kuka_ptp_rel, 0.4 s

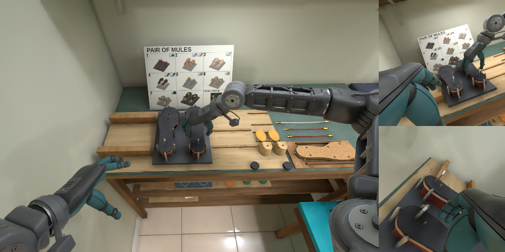R joints 55 90 -66 114 97 -44 -24, 478 -385 973, 5 -4 -100, 75 67 1, 63, tips 15 8 124, 23 86 126, 6 86 125, -10 40 66. L joints 36 7 -28 120 50 -93 19, 437 -51 1107, -14 -39 -91, -70 69 -18, 96, tips 15 12 123, 21 -106 124, 4 -106 125, -13 -107 122. Torso joints 363. Head -46 50. Camera 213 -56 1523, 44 -46 -77, -72 -69 0

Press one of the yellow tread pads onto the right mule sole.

R: PTP_REL {A1 0.30, A2 3.02, A3 0.62, A4 0.58, A5 4.01, A6 -0.74, A7 -3.01}
R: GRIP(63.5)
L: PTP_REL {A1 0.05, A2 0.02, A3 0.05, A4 -0.06, A5 0.05, A6 -0.01, A7 -0.06}
